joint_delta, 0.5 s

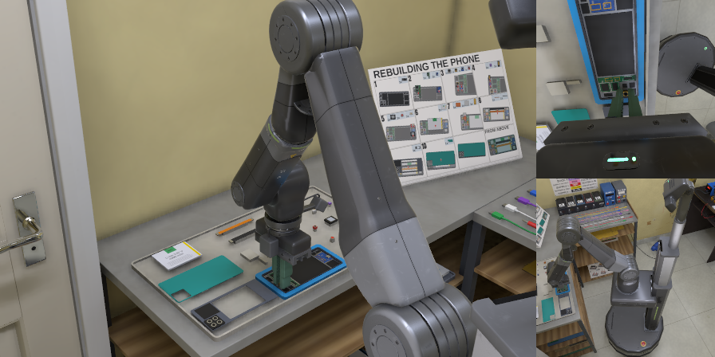R joints -14 44 101 0 34 -98, 491 42 27, 0 0 -100, -93 -37 0, 8. Torso joints 503. Base. Camera -556 429 866, 83 -28 -48, -32 -95 1

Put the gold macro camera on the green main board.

R499501503499493502506 B500500500
